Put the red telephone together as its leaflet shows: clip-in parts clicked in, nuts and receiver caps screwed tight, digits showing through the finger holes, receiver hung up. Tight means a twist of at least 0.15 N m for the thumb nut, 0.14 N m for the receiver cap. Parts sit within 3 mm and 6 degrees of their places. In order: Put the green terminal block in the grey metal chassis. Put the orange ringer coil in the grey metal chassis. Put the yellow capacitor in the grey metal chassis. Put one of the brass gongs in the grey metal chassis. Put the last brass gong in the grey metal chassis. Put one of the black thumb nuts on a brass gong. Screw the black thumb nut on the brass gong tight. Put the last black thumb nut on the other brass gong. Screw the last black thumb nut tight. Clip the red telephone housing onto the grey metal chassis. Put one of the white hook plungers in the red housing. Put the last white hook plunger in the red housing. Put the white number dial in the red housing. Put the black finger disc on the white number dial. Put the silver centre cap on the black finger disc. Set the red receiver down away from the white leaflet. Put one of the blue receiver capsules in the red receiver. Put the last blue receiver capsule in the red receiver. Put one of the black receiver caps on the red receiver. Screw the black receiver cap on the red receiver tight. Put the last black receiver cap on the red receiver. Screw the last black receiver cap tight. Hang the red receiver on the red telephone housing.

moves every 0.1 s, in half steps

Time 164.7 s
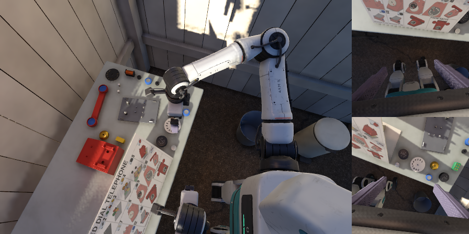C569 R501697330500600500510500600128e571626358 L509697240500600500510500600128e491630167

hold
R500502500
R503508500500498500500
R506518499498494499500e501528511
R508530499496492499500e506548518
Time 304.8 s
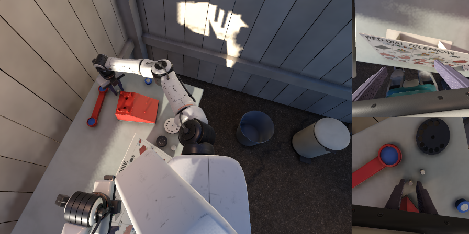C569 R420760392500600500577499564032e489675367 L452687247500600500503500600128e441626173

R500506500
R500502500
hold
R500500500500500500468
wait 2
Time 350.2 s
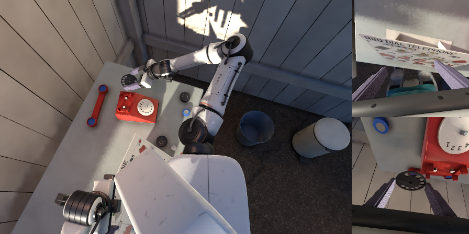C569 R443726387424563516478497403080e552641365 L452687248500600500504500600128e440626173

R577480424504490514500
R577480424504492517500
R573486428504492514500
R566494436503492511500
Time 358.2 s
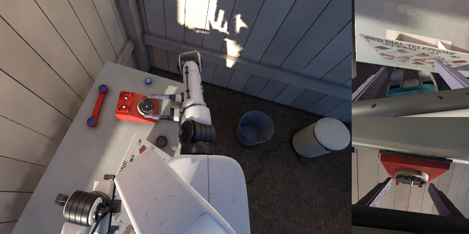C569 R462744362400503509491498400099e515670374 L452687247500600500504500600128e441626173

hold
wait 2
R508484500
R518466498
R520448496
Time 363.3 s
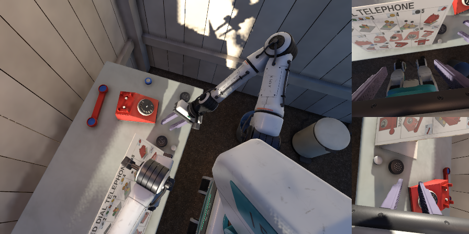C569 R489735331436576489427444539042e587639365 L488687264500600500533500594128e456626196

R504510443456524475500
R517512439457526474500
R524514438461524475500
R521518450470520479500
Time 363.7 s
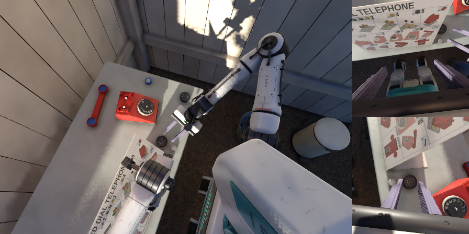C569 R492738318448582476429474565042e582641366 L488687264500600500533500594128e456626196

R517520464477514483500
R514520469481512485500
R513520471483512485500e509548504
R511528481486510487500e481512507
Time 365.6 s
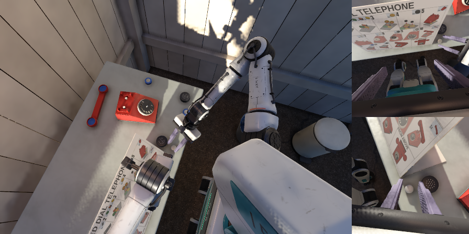C569 R496749310458584465436500577042e573648369 L488687264500600500533500594128e456626196

R500494500500486500500
R502494501501482498500
R502492501501480498500
R502492501500478500500
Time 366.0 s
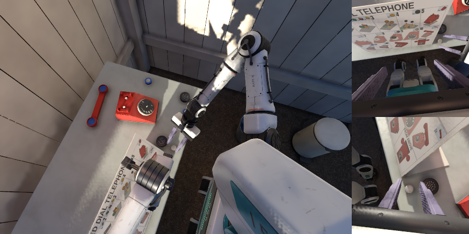C569 R496748310463584460427501569048e564638368 L488687264500600500533500594128e456626196

R499494502501478503500
R501504498499482502500
R503516499498490499500
R500514500500496500500
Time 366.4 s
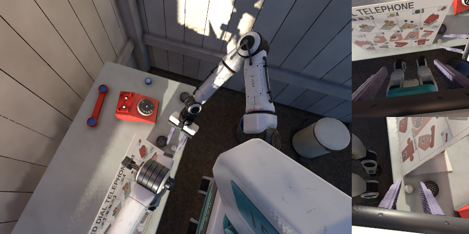C569 R496749310468584455419500559048e565641368 L489687264500600500533500594128e456626196

hold
R500500500
hold
R500504500
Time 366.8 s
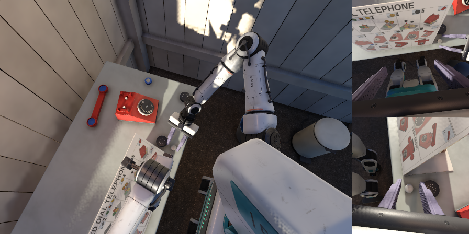C569 R496750310468584456419500558048e565641368 L488687264500600500533500594128e456626196

R500530500500498500500
R503554499
R503548499
R500528500e480514500
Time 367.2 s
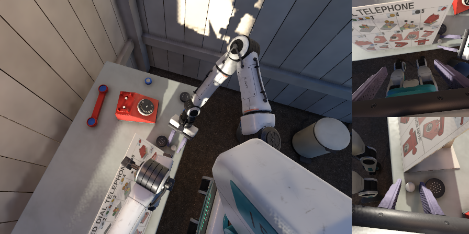C569 R496758310468584455418500558048e559645368 L488687264500600500533500594128e456626196

R500518500498500499500e477500498
R499514502e471494496
Re482494496
R502502501502500501500
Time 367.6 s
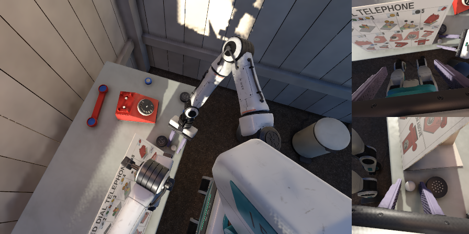C569 R496761310469583455418501558048e554645368 L488687264500600500533500594128e456626196

hold
R500500500500500500460
R498500499500500500460
R500500500500500500460
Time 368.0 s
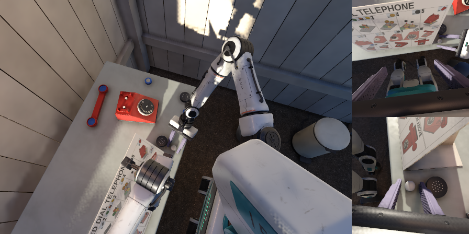C569 R496761310468584455418500558048e553644368 L488687264500600500533500594128e456626196

hold
hold
R500500500500500500471
hold
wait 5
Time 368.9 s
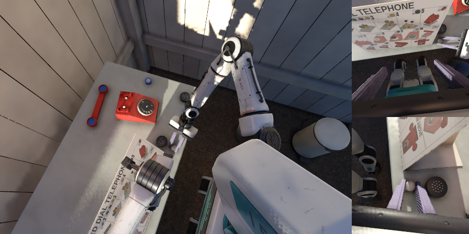C569 R496761310468584455418500558027e553644368 L488687264500600500533500594128e456626196

R497470505
R492442516
R479436545
R469442572
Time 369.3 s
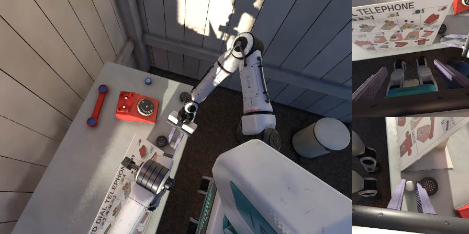C569 R494751315468584456418500558027e563641368 L488687263500600500533500594128e456626196

R463448586
R459456589500502500500
R461466579502508505500
R465476567503516512500
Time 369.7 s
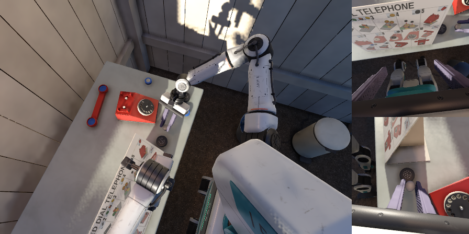C569 R486741333466583456420499560027e572645368 L488687264500600500533500594128e456626196

R468482556502522519500
R472484547502524521500
R475486539501524522500
R474488537499524522500
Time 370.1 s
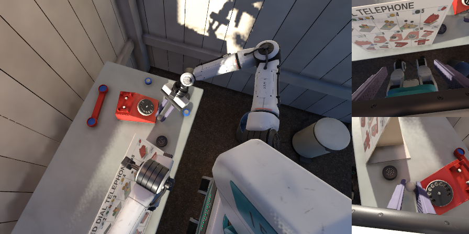C569 R479737344447577464432487572027e583653367 L488687264500600500533500594128e456626196

R474488537498524523500e543550489
R476488537498522523500e537544486
R476490537496522522500e531542486
R473492538494522523500e523534489
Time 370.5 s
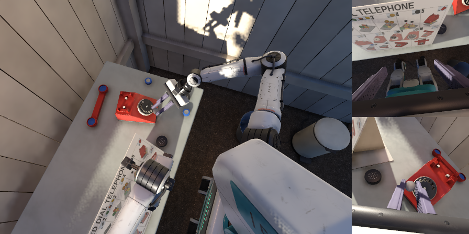C569 R474735352429566473449479583027e591663364 L488687264500600500533500594128e456626196

R470494541493520525500e514538489
R468500540494520523500
R468514531496516518500
R472528518497510512500
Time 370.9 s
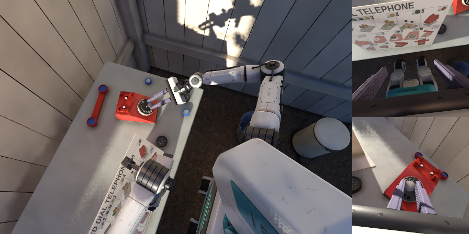C569 R467735360416552481465476590027e593674362 L488687264500600500533500594128e455626196

R481522507498504508500
R493510501
hold
hold
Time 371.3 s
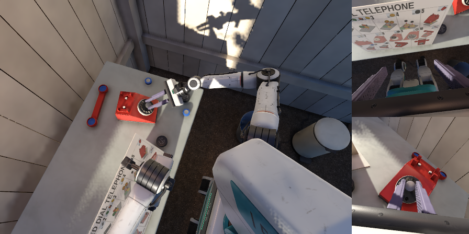C569 R465738361414548482467475591027e592681360 L488687264500600500533500594128e456626196

hold
R497506501
R495512502
R492516503
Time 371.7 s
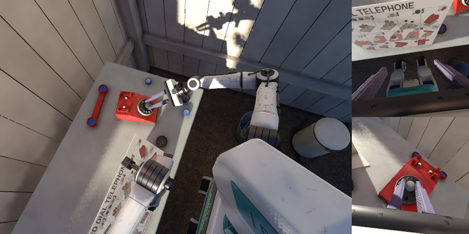C569 R464740361414548482467475591027e592682359 L488687264500600500533500594128e456626196

R491518500
R491514500
R493512501
hold
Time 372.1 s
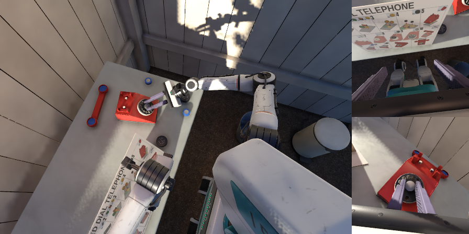C569 R463743361414548482467475591027e590686359 L488687264500600500533500594128e456626196

hold
hold
R494508499
R489514499
R487518500
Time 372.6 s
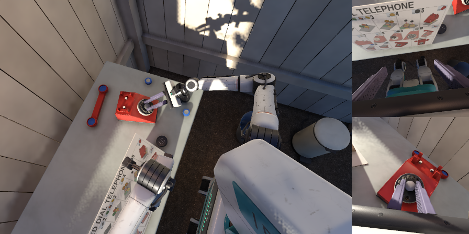C569 R462743361414548482467475591027e590687358 L489687263500600500533500594128e456626196

R487520500
R485522500
L495502502
R485520500
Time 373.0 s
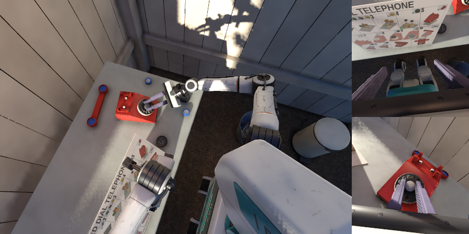C569 R462743361414548482467475591027e589688358 L489687263500600500533500594128e455626196

R488516501
R497510501e497490507
R504504500e502482510
R506500501e504484506
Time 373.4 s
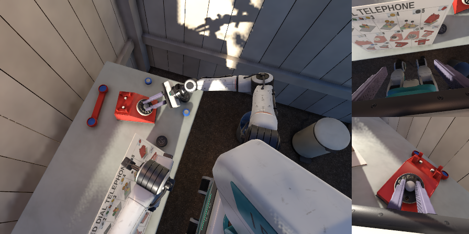C569 R461743361414548482467475591027e589687359 L488687263500600500533500594128e456626196

R506498501e503488503
R507498499e503490503
Re504494502
hold
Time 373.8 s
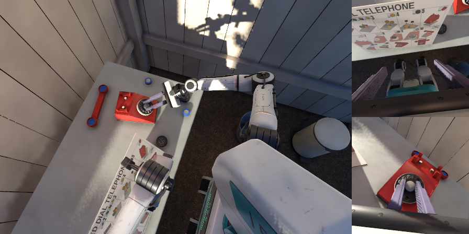C569 R461743361414548483468474591027e589686359 L488687263500600500533500594128e456626196

hold
R506502501499500497515
hold
hold
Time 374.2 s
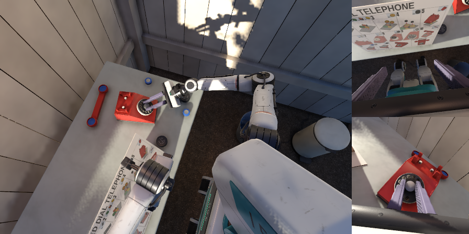C569 R462743361414548483468475591033e589686359 L488687263500600500533500594128e456626196

hold
hold
hold
hold
hold
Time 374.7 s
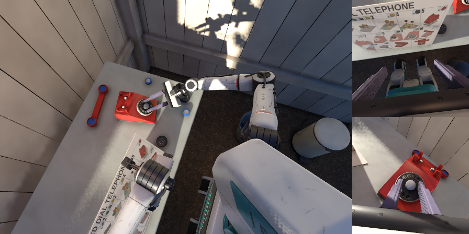C569 R462743362414549482467475591042e590685359 L488687263500600500533500594128e456626196

R503490499
R506482496
R509480495
R505480498
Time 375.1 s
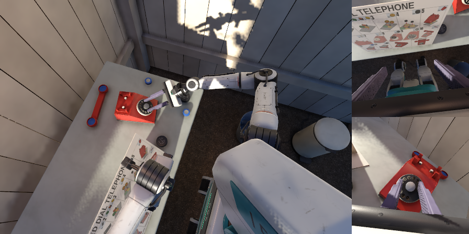C569 R463740361414549483467475591042e591682360 L488687263500600500533500594128e456626196

R503488497
hold
R500500500
R500500500500500500460
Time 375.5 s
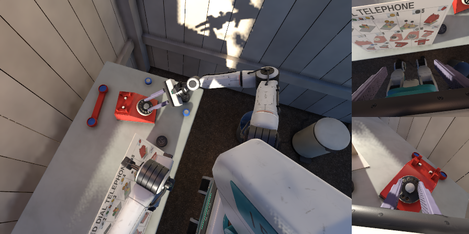C569 R464739361414549483467475591042e591680361 L488687263500600500533500594128e456626196

R500500500500500500460
R500500500500500500460
R500500500500500500460
hold
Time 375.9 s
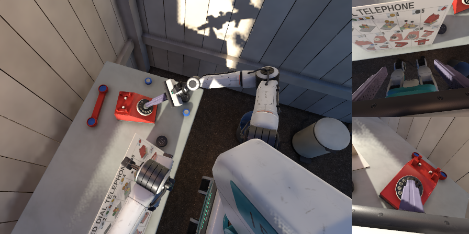C569 R464738361414549483467475591000e591680361 L488687263500600500533500594128e456626196

hold
hold
R497504501
R494510499
R494512499
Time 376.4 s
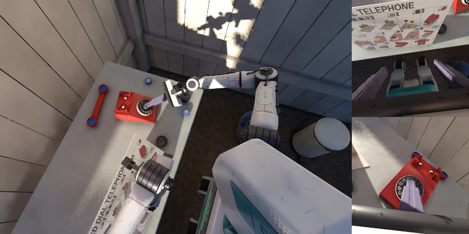C569 R463740361414549482467475591000e591681360 L488687263500600500533500594128e456626196

R495510502
hold
hold
hold
R493508501
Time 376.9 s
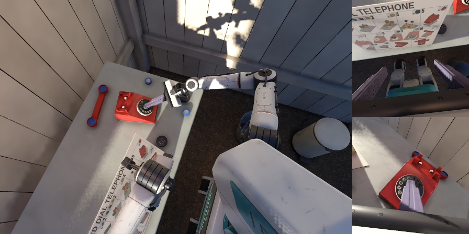C569 R463741361414549483467475591000e590683360 L488687263500600500533500594128e456626196

R487516500
R485522500
R483528499
R480530500
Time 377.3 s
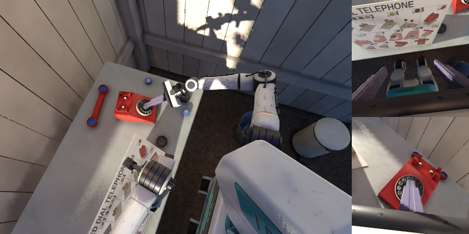C569 R461741361414548483468474591000e589685360 L489687263500600500533500594128e456626196

hold
R492532498
R496530500
R503522499
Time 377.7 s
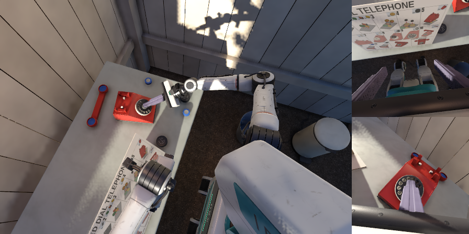C569 R460741361413547483468474591000e588686359 L489687263500600500533500594128e456626196

R509512500
R512506499
R510502498
R506498501
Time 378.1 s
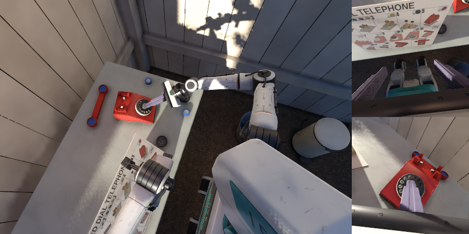C569 R462741361414548482467475591000e590684360 L488687263500600500533500594128e456626196

R502496501
hold
hold
R515484511 L495512478500490500500
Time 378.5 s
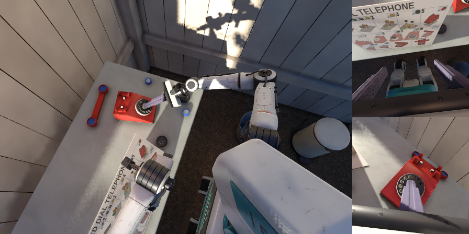C569 R463741361414549483467475591000e590683360 L488687264500600500533500594128e456626196

R529468524 L490526454500480500500
R534474546e521486497 L490532440500474500500
R533488572e515506491 L488532440500468500500
R527498574 L487530441500466500500
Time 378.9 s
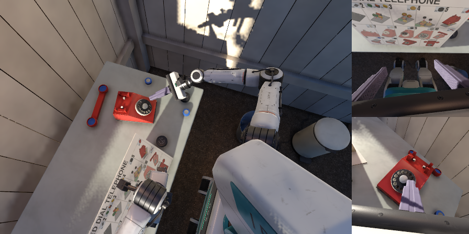C569 R469736371414549483467475591000e595680359 L486693252500600501514499599128e453628184

R521500560 L491530443498466499500
R511500534 L491530443498466499500
L488530444498466499500
L487530441500464500500
